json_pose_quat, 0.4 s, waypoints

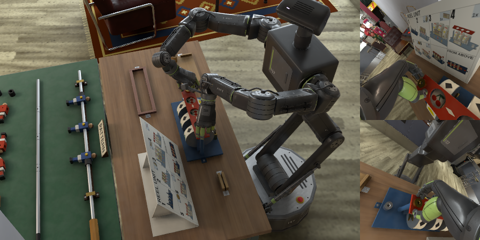R 449 -189 1028, 0 1 -100, -92 39 1, 36, tips 14 21 124, 23 72 125, 6 72 125, -10 41 66, -21 39 60. L 483 62 1029, 1 -1 -100, -52 -85 1, 36, tips 15 -22 124, 24 -72 125, 6 -72 125, -9 -40 66, -21 -39 59. Base. Camera 884 1036 2392, -19 -60 -77, -94 35 -4
{"right": {"position": [0.449, -0.189, 1.028], "rotation": [0.003, -0.553, 0.833, 0.006], "gripper": 0.036, "thumb": [0.014, 0.021, 0.124], "index": [0.023, 0.072, 0.125], "middle": [0.006, 0.072, 0.125], "ring": [-0.010, 0.041, 0.066], "little": [-0.021, 0.039, 0.060]}, "left": {"position": [0.483, 0.062, 1.029], "rotation": [0.004, 0.963, -0.271, 0.007], "gripper": 0.036, "thumb": [0.015, -0.022, 0.124], "index": [0.024, -0.072, 0.125], "middle": [0.006, -0.072, 0.125], "ring": [-0.009, -0.040, 0.066], "little": [-0.021, -0.039, 0.059]}, "base": [0.000, 0.000, 0.000]}

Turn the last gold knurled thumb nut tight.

{"right": {"position": [0.449, -0.190, 1.027], "rotation": [-0.001, -0.746, 0.666, -0.001], "gripper": 0.012, "thumb": [0.015, 0.033, 0.124], "index": [0.023, 0.060, 0.125], "middle": [0.006, 0.061, 0.125], "ring": [-0.010, 0.041, 0.065]}, "left": {"rotation": [0.004, 1.000, -0.029, 0.004], "gripper": 0.012, "thumb": [0.015, -0.033, 0.124], "index": [0.023, -0.059, 0.125], "middle": [0.006, -0.060, 0.125], "ring": [-0.010, -0.041, 0.067]}, "base": [0.000, -0.001, 0.000]}
